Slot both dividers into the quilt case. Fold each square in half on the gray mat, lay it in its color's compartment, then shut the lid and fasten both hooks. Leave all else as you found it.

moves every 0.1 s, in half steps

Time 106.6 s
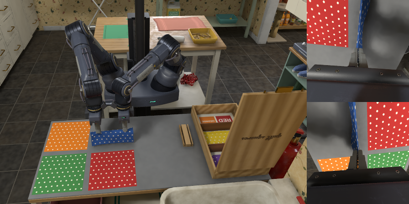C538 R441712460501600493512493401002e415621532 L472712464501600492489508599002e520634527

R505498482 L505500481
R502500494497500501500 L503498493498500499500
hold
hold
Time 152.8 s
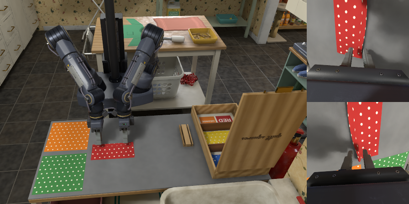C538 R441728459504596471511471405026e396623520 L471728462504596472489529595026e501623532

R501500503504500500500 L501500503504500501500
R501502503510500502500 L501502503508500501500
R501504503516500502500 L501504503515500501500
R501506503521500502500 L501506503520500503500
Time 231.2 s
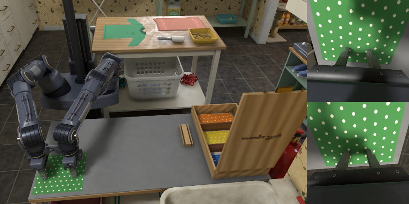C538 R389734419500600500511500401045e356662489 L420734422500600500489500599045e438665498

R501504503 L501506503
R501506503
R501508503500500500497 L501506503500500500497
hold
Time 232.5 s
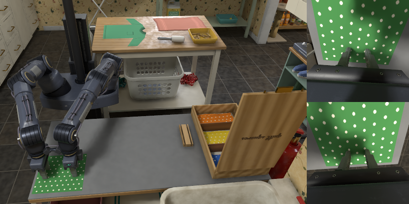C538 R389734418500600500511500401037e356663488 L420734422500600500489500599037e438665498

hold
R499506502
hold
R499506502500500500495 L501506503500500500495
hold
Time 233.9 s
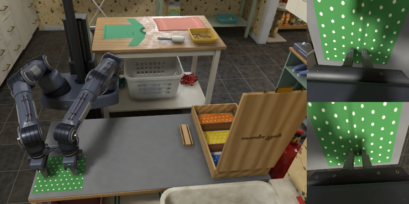C538 R389734419500600500511500401019e356663488 L420734422500600500489500599020e438665498

hold
R499504502500500500496 L499508502500500500495
hold
R499506502 L499506502
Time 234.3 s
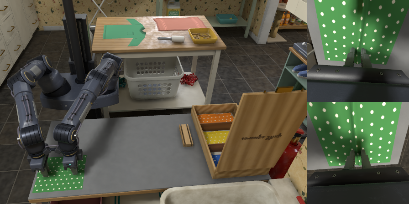C538 R389734419500600500511500401016e356663488 L420734422500600500489500599016e438665498

hold
R499506502500500500492 L501506503500502500492
R499506502500500500492 L501506503500502500492
R501506503500500500495 L501506503500500500495
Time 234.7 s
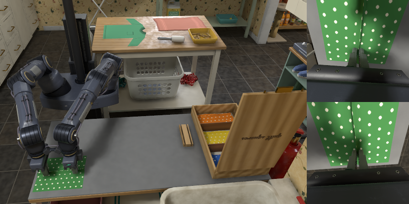C538 R389734418500600500511500401002e356663488 L420734422500600500489500599006e438665498

hold
hold
hold
hold
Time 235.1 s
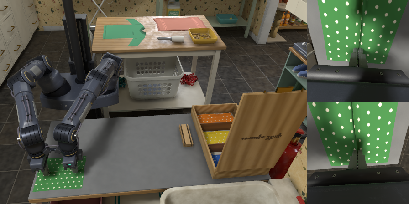C538 R389734418500600500511500401002e356663488 L420734422500600500489500599002e438665498

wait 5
R500500504 L500500504
R500492504 L500492504
R500478506 L500478506
R499464508 L499464508
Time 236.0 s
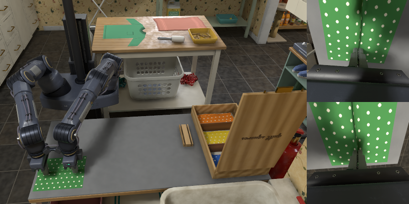C538 R390733419500600500511500401002e355662489 L420732422500600500489500599002e438663498

R499454508 L498456510
R499456508 L499456508
R500454506497500501500 L500456506498500499500
R500456506 L501458509496500499500
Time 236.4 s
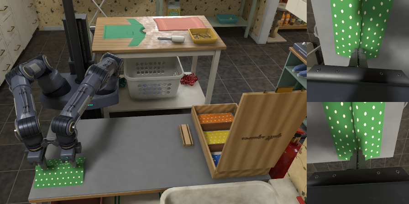C538 R389723420500600499511499401002e355657491 L420723423500600499489501599002e438659500

R499456508496500500500 L501456509496500500500
R498456510 L498456510496500500500
R498460512494500500500 L498460512494500500500
R498468516492500499500 L499466515492500499500
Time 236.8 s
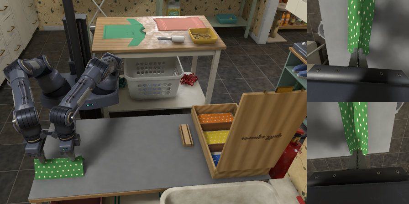C538 R389714421500600496511496401002e353650493 L420715425500600496489504599002e440651503

R498478516492500499500 L500478517492500499500
R499492515494498498500 L500492517494500500500
R499500508
R499500504498500499500
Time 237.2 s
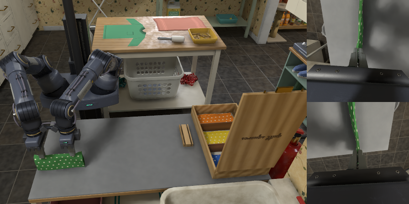C538 R389712424501600492512492401002e350644496 L420712427501600491489509599002e442644507

hold
R500498504
L499498504
hold
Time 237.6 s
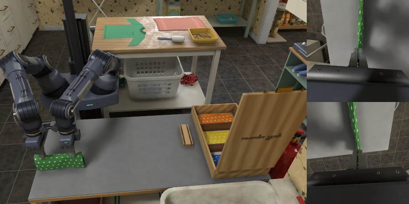C538 R389712424501600491511491401002e349644497 L419712427501600491489509599002e442644507

R499498502
hold
hold
hold
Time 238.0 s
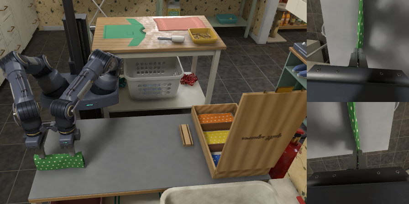C538 R389712424501600492511491401002e349644497 L419712427501600491489509599002e442644507

hold
R500504504 L500504504
R499508508 L501508509
R498508516496500500500 L500508517496500499500
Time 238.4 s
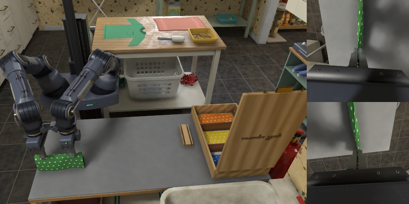C538 R389713425501600491511491401002e349643497 L419713428501600491489509599002e443644507

R496506526494500500500 L498506527492500499500
R495502535492500499500 L495502535492500499500
R495502536490500498500 L496502537492500499500
R495504535490500498500 L497504535490500498500
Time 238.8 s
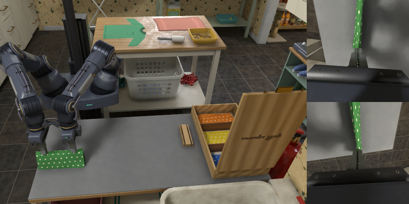C538 R388714431502599485511485402002e344636502 L419714435502599485489515598002e445636513

R497506535492500499500 L497506535490498498500
R497506535492500499500 L497506535490498498500
R497508535490500498500 L495508535492500499500
R495510535490500498500 L495510535491500501500
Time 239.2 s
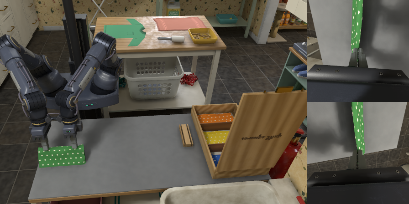C538 R387716438503598478511478403002e341629508 L418717442503598478489522597002e447629519

R496512533489500500500 L498512533489500500500
R496514533489500500500 L499514532490500498500
R498516533490500498500 L496516533490500498500
R497518529490500498500 L497518531490500498500
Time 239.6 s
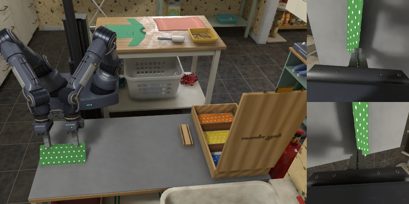C538 R387720445504596471511471405002e340625513 L417720448503596471489529595002e447624525

R496520528489500500500 L496520528488502498500
R496522526487500499500 L496522526488500498500
R497524525488500498500 L497524525487500499500
R498528521488500498500 L498528521487500499500
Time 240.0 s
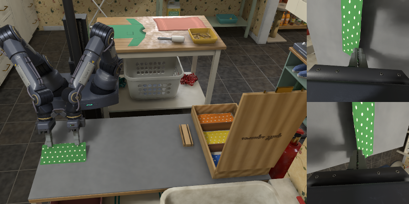C538 R386725450505593463510463408002e341622516 L416725453504593463490538592002e444621528

R497528518487500499500 L499528519487500499500
R499528515487500499500 L499528515488500498500
R500526511487500499500 L500526511488500498500
R500522506492500499500 L500520506490500498500
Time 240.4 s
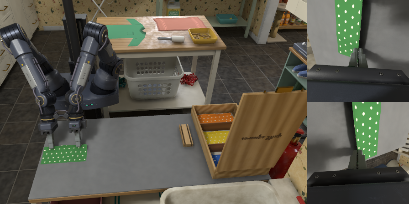C538 R386731452505590456510455411002e348620518 L416731456505590456490544589002e436620529

R500514504494500500500 L500512504494500500500
L499506502
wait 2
R499498502
hold
L500500500
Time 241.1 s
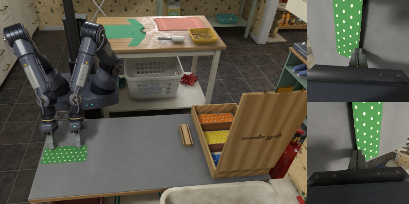C538 R386732452505588453510453412002e351620519 L416733456505588454490547588002e433621530

R500500500
hold
hold
hold
R499498502500500500511 L500498500498500499511
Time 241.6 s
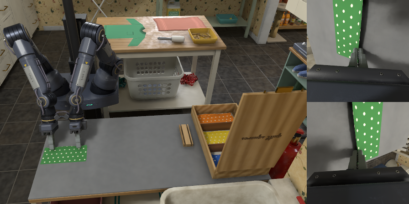C538 R386733452505588453510453412002e351621519 L416733456505588454490547588002e433621529

R501496498 L501496496
R501494492500500500524 L500494494500500500524
R502492490 L502492490
R500496494 L502492490
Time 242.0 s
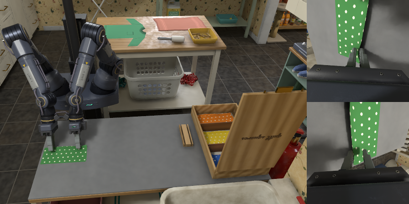C538 R386732451505589454510453412026e350621518 L416732454505588453490547588015e434621529

R500496494 L502494494
hold
hold
hold
R501496503 L499498502502500501500
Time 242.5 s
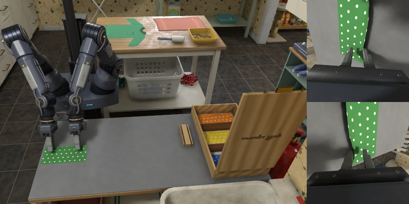C538 R386731450505588454510453412026e349621518 L417731453505588453490547588026e435621529

R500496504504500500500 L500496504504500500500
R500494506508500501500 L502494507508500501500
R497492507512500502500 L498492510512500502500
R498488510515500501500 L500490511515500501500
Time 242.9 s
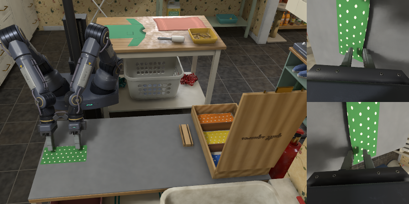C538 R386730451504591458511458410026e346622516 L416730454505591458490542590026e439621528

R498488510515500501500 L498488510515500501500
R498490510515500501500 L498490510515500501500
R500492511515500501500 L498490510514500503500
R501492509510500502500 L499494508510500502500
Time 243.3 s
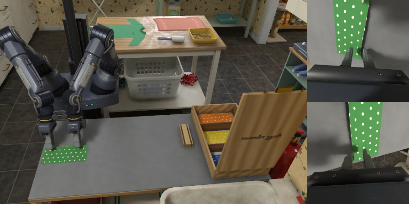C538 R385728452504595468511468406026e341623515 L416728456504595468489532594026e444622526

R500494506506500500500 L500494506506500500500
hold
hold
hold
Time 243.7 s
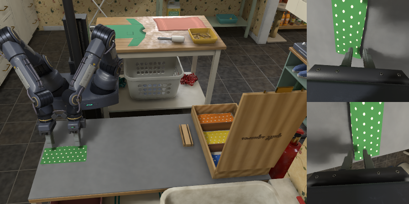C538 R385728453504596471511471405026e340623514 L416728456504596471489529595026e445623526

R501500503504500501500 L499500502504500501500
R501502503508500501500 L501502503510502502500
R501506503515502501500 L502504501516502502500
R501506503521504502500 L502506501521502502500
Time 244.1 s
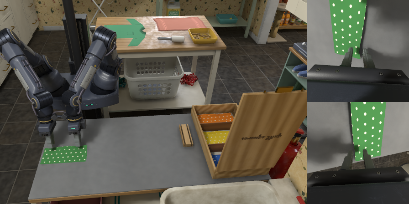C538 R386728453503597477510477403026e340625512 L416728456502597478490523597026e447625524

R500508504525504503500 L502508501525504503500
R502510505525502501500 L502510501525504503500
R502516505523502502500 L502514501521502502500
R501518503516502502500 L499518502515500501500
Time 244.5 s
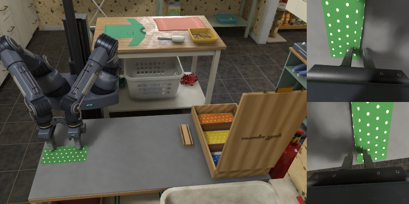C538 R386731454501600495509495401026e340631506 L417731456500600494492506600026e449631518

R499516502510500502500 L499516502510500502500
R499510502504500500500 L502510501506500500500
R501504503502500501500 L501504503
hold
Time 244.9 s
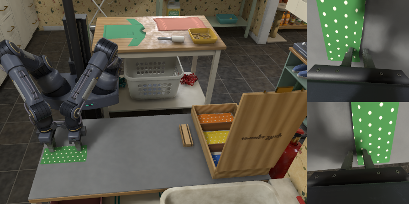C538 R386734454500600500508500400026e341634504 L417734456500600500492500600026e449634515

hold
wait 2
R500498500500500500494 L500500500500500500494
hold
hold
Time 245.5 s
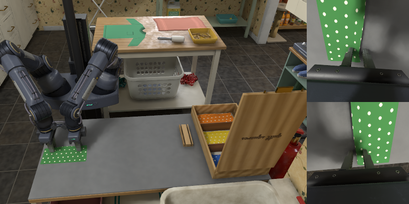C538 R386734453500600500508500400026e341634503 L417734456500600500492500600026e449634515

hold
hold
hold
R499498502500500500494 L499498502500500500494
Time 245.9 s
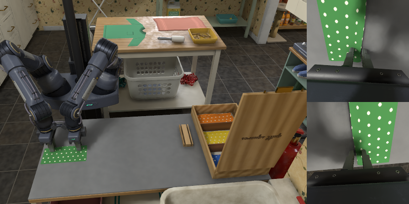C538 R386734453500600500508500400020e341634503 L417734456500600500492500600020e449634515

R500498500 L500498500
R500498496500500500486 L501498498500500500493
R501500496 L501498496500500500493
R501500496 L501498496500500500495
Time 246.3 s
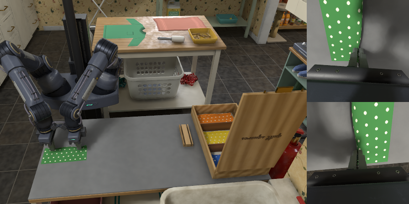C538 R386734453500600500508500400002e342634503 L417734455500600500492500600003e449634514

R501500496 L501500496
R500500496 L501500496
hold
R501500498 L501498498
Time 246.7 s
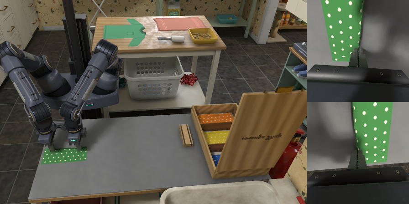C538 R386734452500600500508500400002e342635502 L417734454500600500492500600002e449635514

hold
hold
R499500502498500499500 L499500502
hold
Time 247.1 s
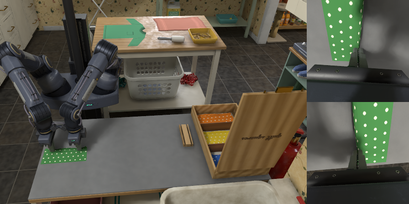C538 R386734451500600500508500400002e342635502 L417734454500600500492500600002e449635514

hold
hold
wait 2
R500490500 L500488500
R501476498 L500476500
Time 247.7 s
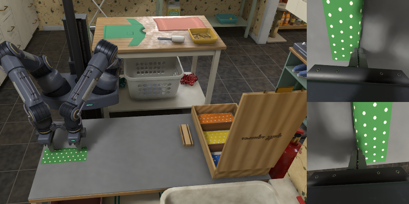C538 R386733451500600500508500400002e342635503 L417732453500600500492500600002e449635514

R501458496 L499458497
R502444494500498500500 L501446496500498500500
R507434494 L506434496498498499500
R510432495498498499500 L510432497496498499500
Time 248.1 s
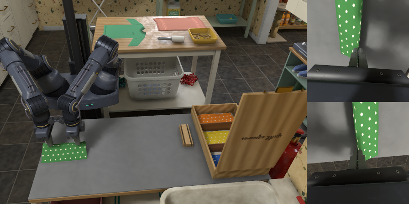C538 R387723450500600500509500400002e341632505 L417723453500600500491500600002e449632517

R512428496494498500500 L513428499494498500500
R515428499492498499500 L516428502494498500500
R523432500492498499500 L522432504494498500500
R532438501494498500500 L529438503494498500500
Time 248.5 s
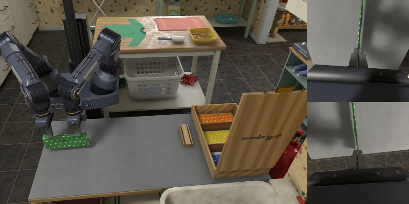C538 R390708449501600495511495401002e341627510 L421708452500600495489505599002e452626523

R542442501494498500500 L542444501494498500500
R551452502494500500500 L551452502492500499500
R557462502494500500500 L559460503
R561466502492500499500 L563464503494500498500
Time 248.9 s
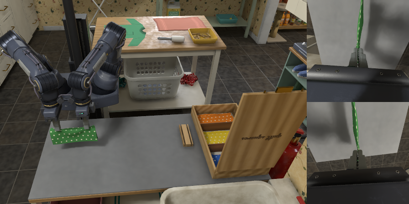C538 R402697449501600490511490401002e347626511 L433697453501600490489510599002e457621530

R559470501 L559470501494500500500
R555474502494500500500 L555474502494500500500
R540480500 L540480500496500499500
R527486502 L527486502
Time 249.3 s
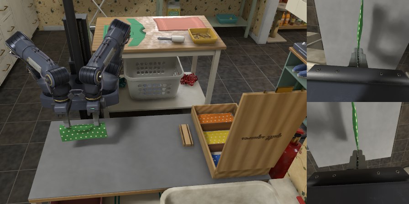C538 R413692449501599487511487402002e355627511 L443692452501599487489513599002e462619535

R512492502498500499500 L512492502
L504496501498498499500
hold
hold
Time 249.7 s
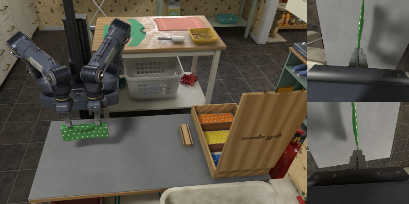C538 R414691449501599486511486402002e356627511 L444691452502599486488514598002e463619536

hold
hold
hold
hold
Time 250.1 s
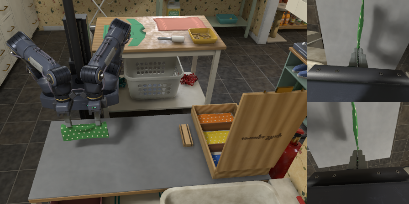C538 R414691449501599486511486402002e356627511 L444691452502599486488514598002e463619536

hold
hold
hold
hold
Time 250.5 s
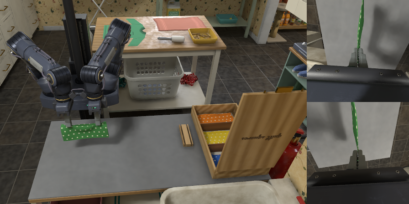C538 R414691449501599486511486402002e356627511 L444691452502599486488514598002e463619536

hold
hold
B500501500
B500506500
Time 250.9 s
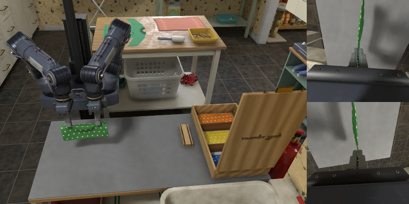C538 R414691449501599486511486402002e356627512 L445691452502599486488514598002e463619536

B500513500
B500520500
B500528500
B500534500
